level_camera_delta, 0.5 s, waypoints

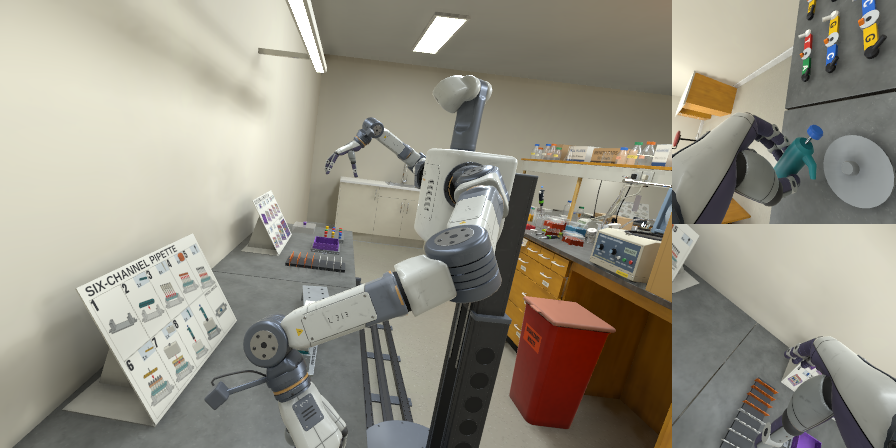R 36 103 1435, 0 100 0, -100 0 -2, 96, tips 15 -12 123, 21 106 124, 4 106 125, -13 107 122, -28 104 102. L 27 499 436, 20 96 20, -62 -3 79, 23, tips 15 -27 124, 23 -65 125, 6 -65 125, -10 -40 60, -21 -40 54. Base. Camera 565, 3 22 98, 99 -12 0

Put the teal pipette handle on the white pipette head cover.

R500500500 L446476564468519565485t502479493i498512496m499512495r500499497l500500497 B500500500
